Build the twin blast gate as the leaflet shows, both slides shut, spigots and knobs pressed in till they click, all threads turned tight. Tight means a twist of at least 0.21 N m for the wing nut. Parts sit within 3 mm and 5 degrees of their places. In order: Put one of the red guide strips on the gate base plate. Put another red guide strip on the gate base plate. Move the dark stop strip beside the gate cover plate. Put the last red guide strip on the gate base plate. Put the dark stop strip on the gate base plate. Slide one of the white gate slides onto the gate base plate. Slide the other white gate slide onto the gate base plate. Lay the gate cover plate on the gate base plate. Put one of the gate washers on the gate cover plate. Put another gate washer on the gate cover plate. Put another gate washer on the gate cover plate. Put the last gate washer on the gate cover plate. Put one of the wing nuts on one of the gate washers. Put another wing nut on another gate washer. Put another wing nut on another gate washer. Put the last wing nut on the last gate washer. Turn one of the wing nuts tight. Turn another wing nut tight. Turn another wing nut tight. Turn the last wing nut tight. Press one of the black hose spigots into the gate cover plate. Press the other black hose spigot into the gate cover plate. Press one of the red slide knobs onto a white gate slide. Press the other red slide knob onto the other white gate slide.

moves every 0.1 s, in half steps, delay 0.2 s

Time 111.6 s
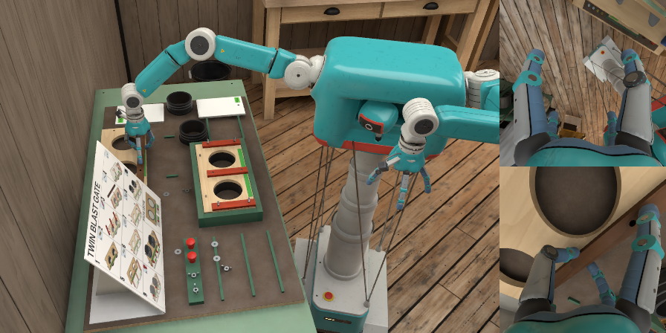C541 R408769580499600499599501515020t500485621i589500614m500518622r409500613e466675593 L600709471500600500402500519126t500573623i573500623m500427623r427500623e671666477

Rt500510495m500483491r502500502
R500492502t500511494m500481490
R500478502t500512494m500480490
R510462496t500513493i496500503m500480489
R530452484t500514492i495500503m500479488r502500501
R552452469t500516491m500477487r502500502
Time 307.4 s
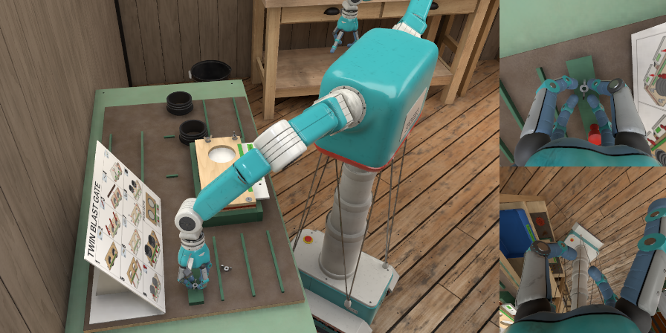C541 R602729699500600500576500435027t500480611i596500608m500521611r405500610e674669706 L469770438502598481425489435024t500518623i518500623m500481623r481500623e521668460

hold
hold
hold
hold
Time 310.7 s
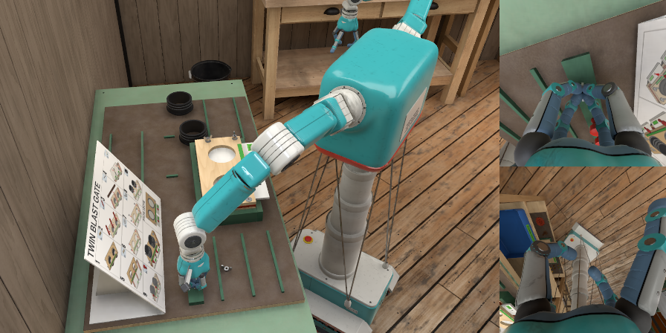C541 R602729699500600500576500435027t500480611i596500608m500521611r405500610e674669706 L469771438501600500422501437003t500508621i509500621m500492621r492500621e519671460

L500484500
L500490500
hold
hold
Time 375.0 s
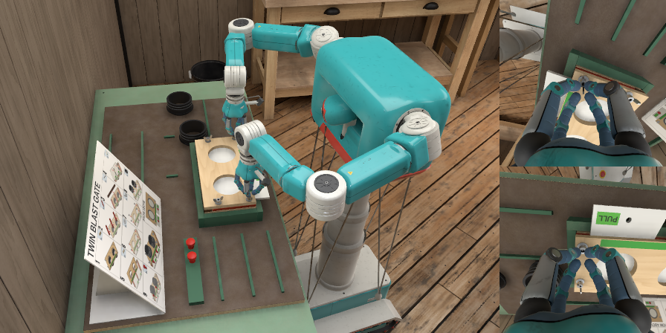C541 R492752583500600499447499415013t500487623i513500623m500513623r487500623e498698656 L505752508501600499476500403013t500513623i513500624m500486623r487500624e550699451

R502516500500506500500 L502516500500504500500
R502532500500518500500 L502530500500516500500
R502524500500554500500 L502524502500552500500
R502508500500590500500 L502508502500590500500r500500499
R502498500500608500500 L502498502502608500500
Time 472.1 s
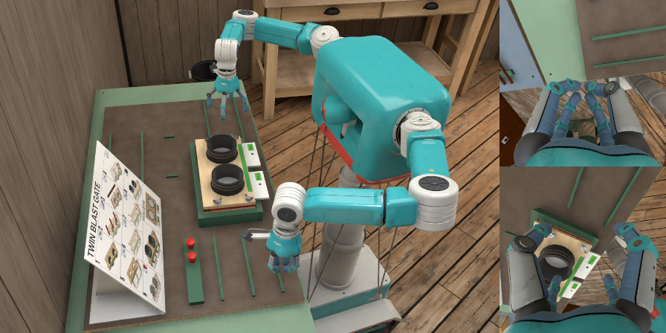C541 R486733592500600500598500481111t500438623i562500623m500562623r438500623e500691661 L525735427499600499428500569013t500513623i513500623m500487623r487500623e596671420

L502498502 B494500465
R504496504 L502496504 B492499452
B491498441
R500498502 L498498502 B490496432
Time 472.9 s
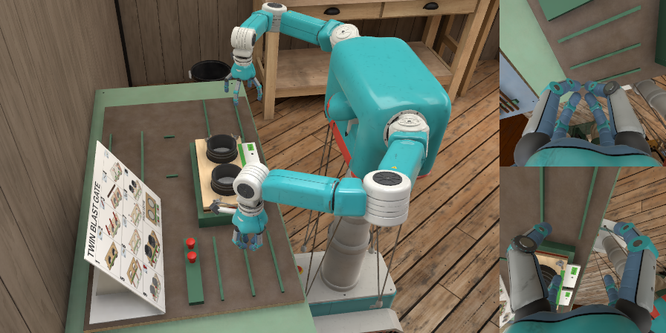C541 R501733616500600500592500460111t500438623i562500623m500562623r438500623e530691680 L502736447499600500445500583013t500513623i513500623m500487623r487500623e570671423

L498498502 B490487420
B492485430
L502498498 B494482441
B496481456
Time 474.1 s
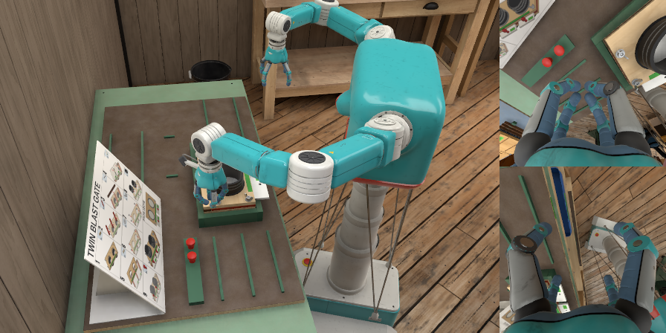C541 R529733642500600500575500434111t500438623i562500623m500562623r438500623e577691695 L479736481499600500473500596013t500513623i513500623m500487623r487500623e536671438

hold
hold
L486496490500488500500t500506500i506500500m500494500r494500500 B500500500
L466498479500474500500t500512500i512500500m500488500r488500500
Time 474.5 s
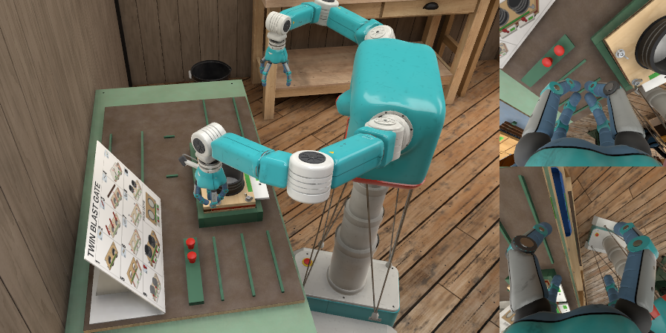C541 R529733642500600500575500434111t500438623i562500623m500562623r438500623e577691695 L479736481499600500473500596013t500513623i513500623m500487623r487500623e536671438

L454510475500464500500
R500498498 L447528465498456500500
R494500498 L450552467498460498500
L464566473500470500500m500498500
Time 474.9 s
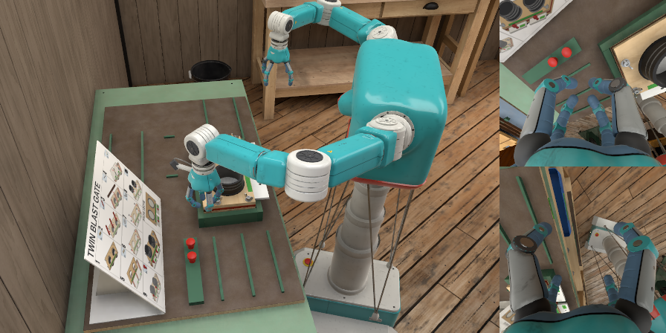C541 R531733643500600500574500433111t500438623i562500623m500562623r438500623e579691695 L473736478499600500458500591030t500523623i521500623m500479623r479500623e533672440

L482568484500482502500
R506496500 L490562494500490502500
L494554502
R502498502 L496544502
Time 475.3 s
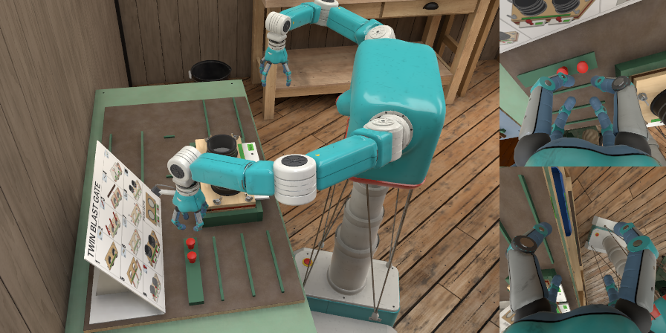C541 R529733642500600500575500434111t500438623i562500623m500562623r438500623e577691695 L464749472500600499438501578037t500525623i525500623m500475623r475500623e529679444

L500530502
L502518500500500500500
L502506500
hold
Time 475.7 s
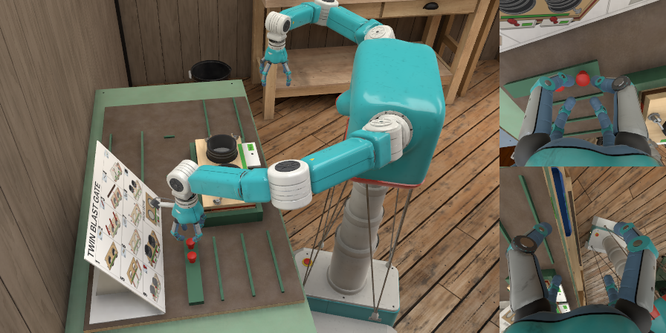C541 R529733642500600500575500434111t500438623i562500623m500562623r438500623e577691695 L463760472500600499436501577037t500525623i525500623m500475623r475500623e527685445

hold
L502498500
hold
L500506500
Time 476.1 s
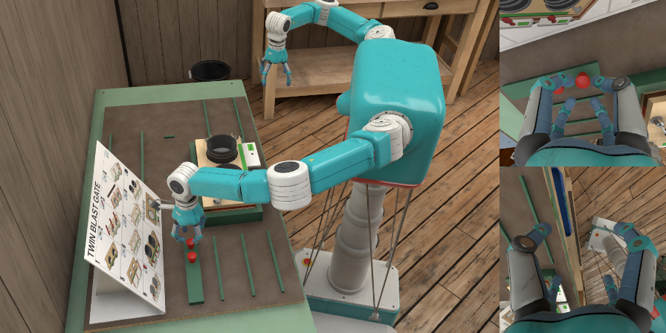C541 R529733642500600500575500434111t500438623i562500623m500562623r438500623e577691695 L463761472501600499436501577037t500525623i525500623m500475623r475500623e527685446

L500512500
L502518498
L502518498
L502518498
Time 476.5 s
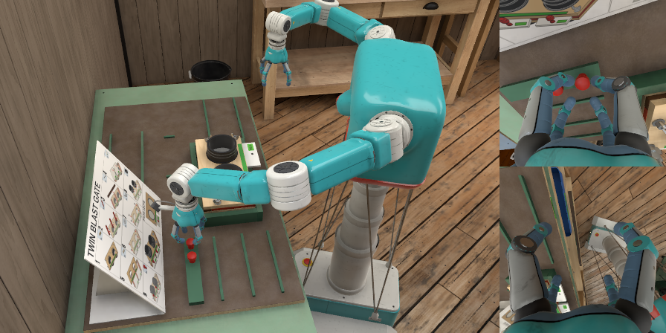C541 R529733642500600500575500434111t500438623i562500623m500562623r438500623e577691695 L463763472501600499436501577037t500525623i525500623m500475623r475500623e526686446

L502514500
L502510500
L502506500
L502502500
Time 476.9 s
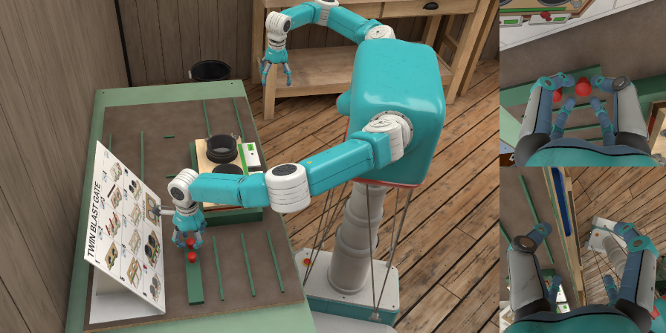C541 R529733642500600500575500434111t500438623i562500623m500562623r438500623e577691695 L463767472501600499436501577037t500525623i525500623m500475623r475500623e526689447

L502500500
hold
hold
Lt500496500i496500500m500504500r504500500
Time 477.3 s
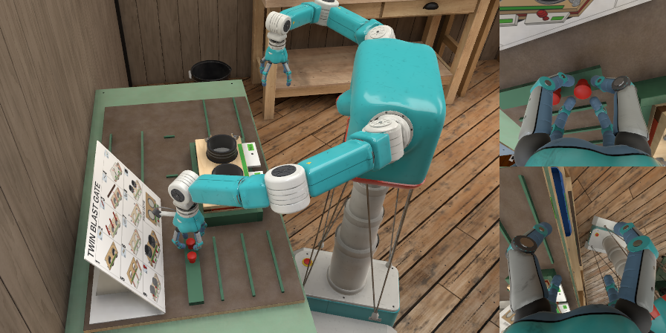C541 R529733642500600500575500434111t500438623i562500623m500562623r438500623e577691695 L463768472500600499436501577037t500525623i525500623m500475623r475500623e526689447

Lt500495500i495500500m500505500
Lt500495500i495500500r504500500
Lt500495500i495500500m500505500r505500500
Lt500495500i495500500m500505500
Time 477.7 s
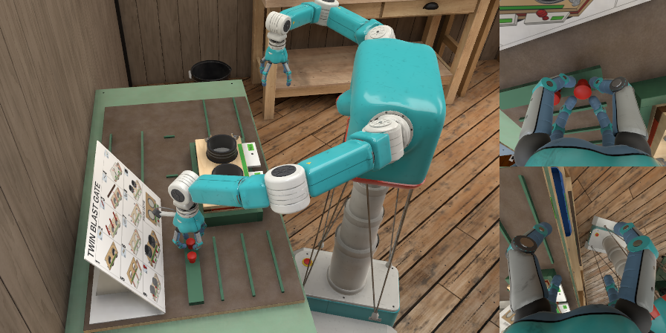C541 R529733642500600500575500434111t500438623i562500623m500562623r438500623e577691695 L463768472500600499436501577030t500521623i522500623m500478623r478500623e526689447

Lt500495500i495500500m500505500r505500500
Lt500500499i497500500m500501500r505500500
Lt500498499i498500499m500502499r501500499
Lt500488494i483500491m500517491r515500492
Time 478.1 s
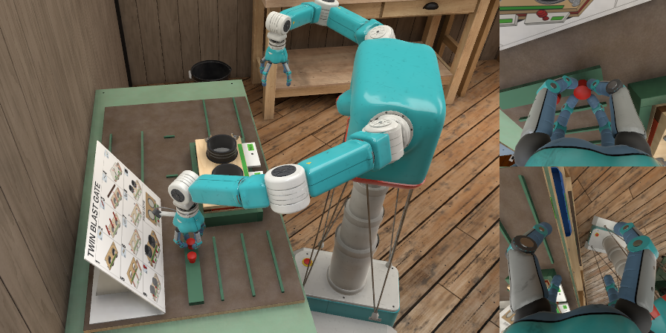C541 R529733642500600500575500434111t500438623i562500623m500562623r438500623e577691695 L463768472500600499436501577023t500517624i518500624m500481624r481500623e526689447

Lt500478488i470500481m500530481r528500482
Lt500473482i463500471m500537471r535500473
Li464500472m500536472
hold
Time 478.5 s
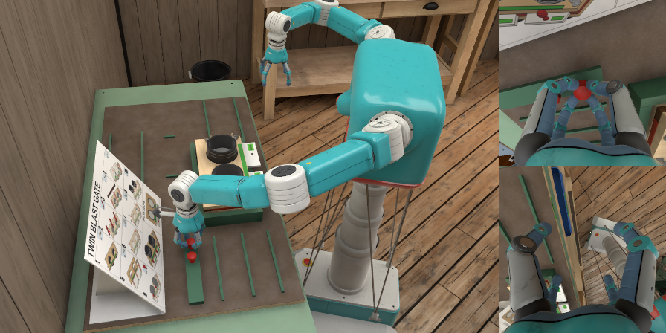C541 R529733642500600500575500434111t500438623i562500623m500562623r438500623e577691695 L463768472500600499436501577020t500516623i516500623m500483623r483500622e526689447

Li465500473m500535473
hold
L502494500
L502480500
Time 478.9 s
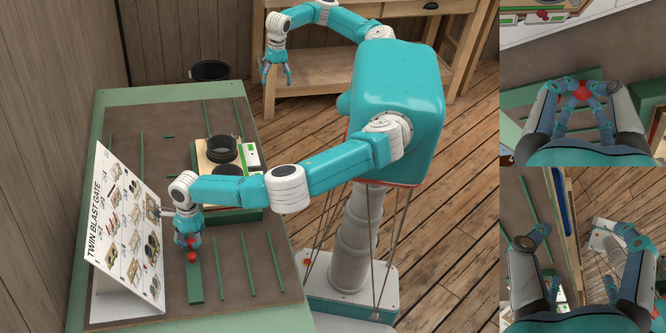C541 R529733642500600500575500434111t500438623i562500623m500562623r438500623e577691695 L463768472500600499436501577019t500515622i516500623m500483623r484500622e526689447

L502462502
L504444508500502500500
L510430516500506500500e508458494
L519424536500512500500
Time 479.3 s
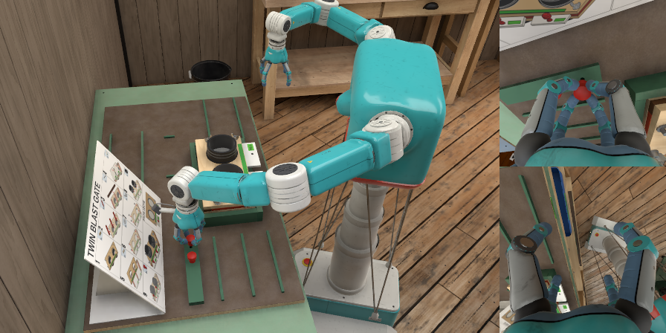C541 R529733642500600500575500434111t500438623i562500623m500562623r438500623e577691695 L463764472500600499436501577019t500515622i516500623m500483623r484500622e526688446

L529426556500518500500
L535436573500522500500
L541446583500526500500
L545460589500528500500
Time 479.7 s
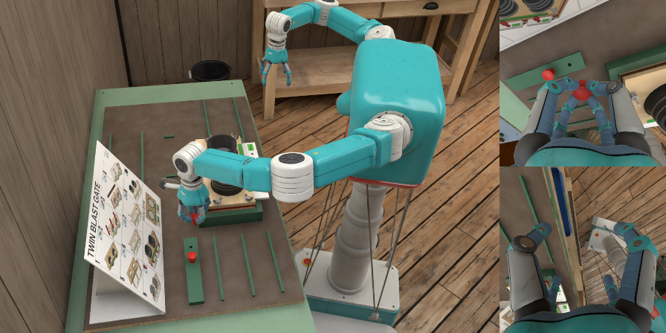C541 R529733642500600500575500434111t500438623i562500623m500562623r438500623e577691695 L467748481500600499445501583019t500515622i516500623m500483623r484500622e528679445

L545468593500530500500
L547476593500530500500
L547482593500530500500
L549486595500530498500e477490544
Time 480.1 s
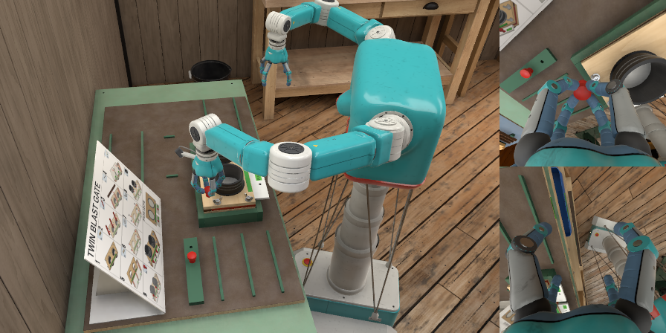C541 R529733642500600500575500434111t500438623i562500623m500562623r438500623e577691695 L476741501499600498464501593019t500515622i516500623m500483623r484500622e526674449

L549490595502530498500e475492550
L549494595502530500500e475496554
L549496595500530500500
L547500593500530500500
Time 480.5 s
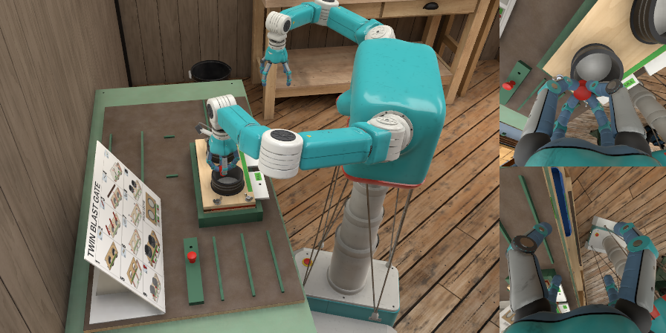C541 R529733642500600500575500434111t500438623i562500623m500562623r438500623e577691695 L486739521500600499486501599019t500515622i516500623m500483623r484500622e521672458

L549504595500532500500
L549510595502532500500
L549514593502530500500
L545520587500528500500
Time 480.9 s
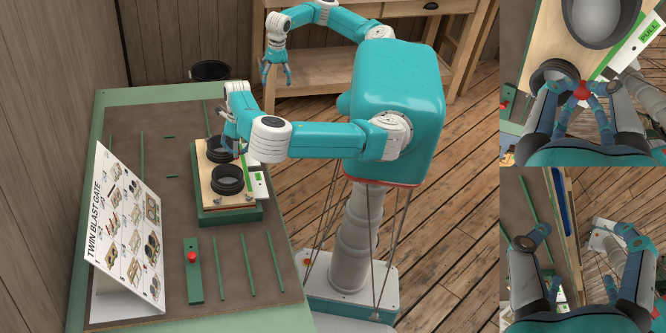C541 R529733642500600500575500434111t500438623i562500623m500562623r438500623e577691695 L496740542499600499509501600019t500515622i516500623m500483623r484500622e516673472

L541524579500526500500
L533530565500520500500
L527534550502516500500
L519536534502510502500
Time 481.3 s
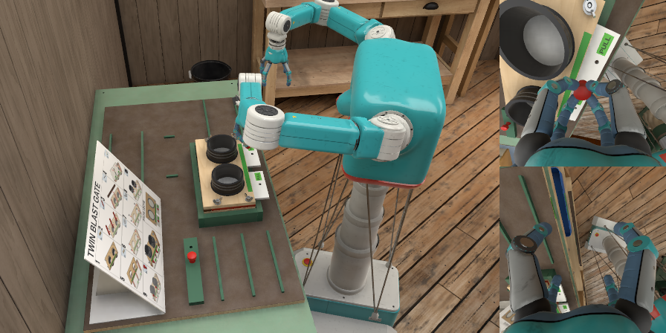C541 R529733642500600500575500434111t500438623i562500623m500562623r438500623e577691695 L504745560499600499529501596019t500515622i516500623m500483623r484500622e513677488

L512534520500506502500e500516522
L504524508500504500500e500510512
L502516502
hold
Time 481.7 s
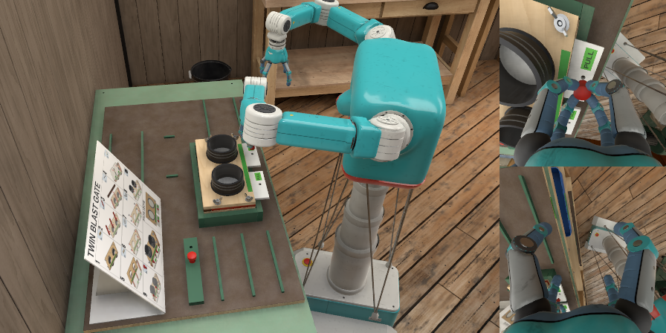C541 R529733642500600500575500434111t500438623i562500623m500562623r438500623e577691695 L508753567499600499535501594019t500515622i516500623m500483623r484500622e512681497

hold
L502498500
hold
hold
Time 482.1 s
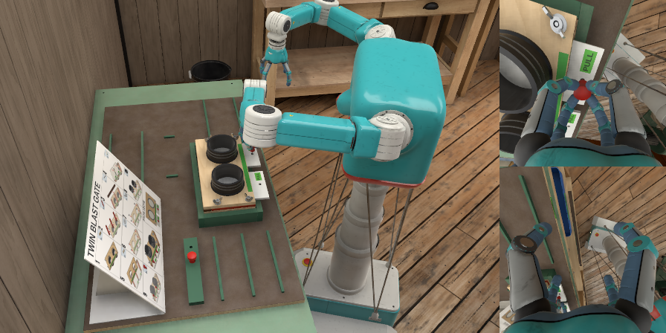C541 R529733642500600500575500434111t500438623i562500623m500562623r438500623e577691695 L508754567499600499536501593019t500515622i516500623m500483623r484500622e512682497

L502498498500500502500
L504500498
L502504498500500502500
L502508498
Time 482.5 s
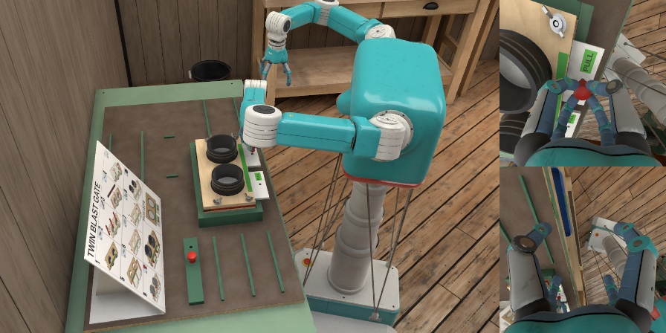C541 R529733642500600500575500434111t500438623i562500623m500562623r438500623e577691695 L508755566498600499536501593019t500515622i516500623m500483623r484500622e512682497

L502508500
L502506500
L502506500
L502508500
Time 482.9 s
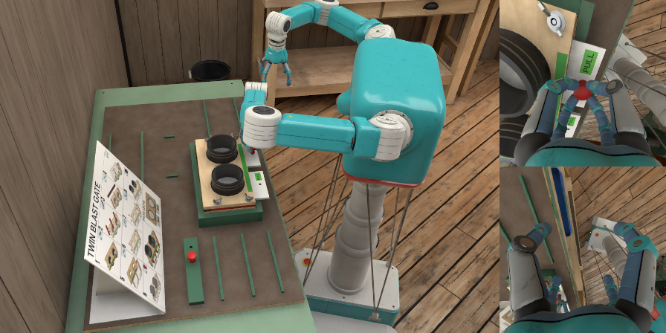C541 R529733642500600500575500434111t500438623i562500623m500562623r438500623e577691695 L508757566498600499536502593019t500515622i516500623m500483623r484500622e512683497

L502508500
L502508500
L502510498
L500514498
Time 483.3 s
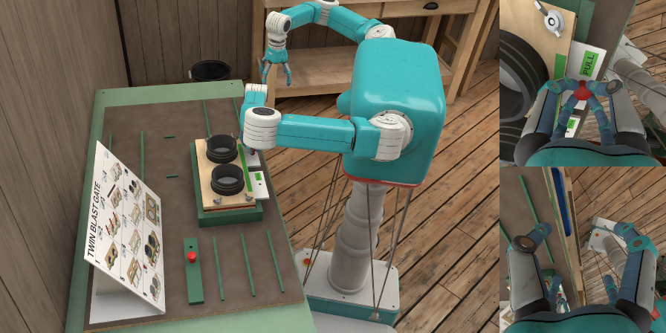C541 R529733642500600500575500434111t500438623i562500623m500562623r438500623e577691695 L508758566498600499536502593019t500515622i516500623m500483622r484500622e512684498

L500518498
L502520498t500475483i465500472r533500475
L500498500500500500500
hold
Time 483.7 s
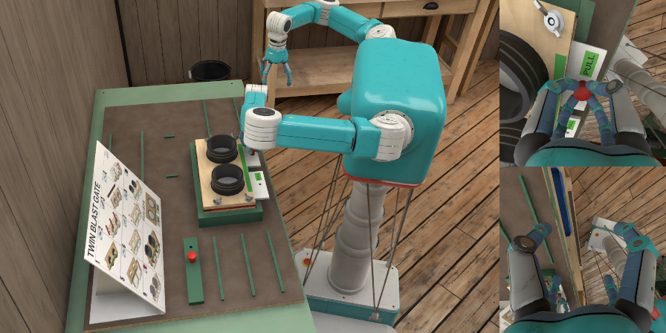C541 R530733642500600500575500434111t500438623i562500623m500562623r438500623e577691695 L508759566497600500536501593019t500515622i516500622m500483622r484500622e512685498

hold
hold
hold
hold
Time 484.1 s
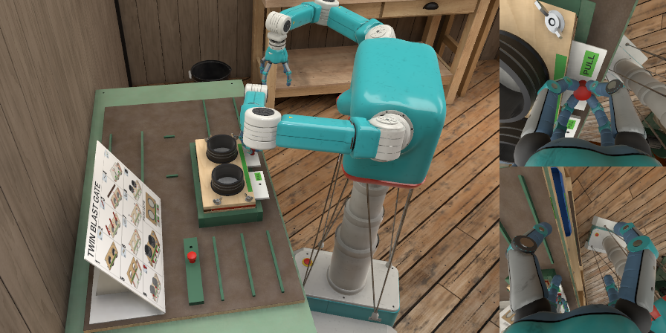C541 R529733642500600500575500434111t500438623i562500623m500562623r438500623e577691695 L508758566497600499536501593019t500515622i516500622m500483622r484500622e512684497

L502498500
L502496500
hold
hold
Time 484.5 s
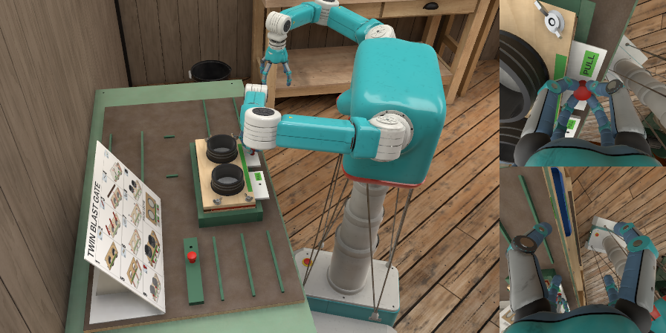C541 R529733642500600500575500434111t500438623i562500623m500562623r438500623e577691695 L508758566497600499536501593019t500515622i516500622m500483622r484500622e512684498

L502496500
Lt500486493i480500489m500520489r519500490
L502494500t500499500i499500500m500501500r501500500
Lt500501500i501500500m500499500r499500500
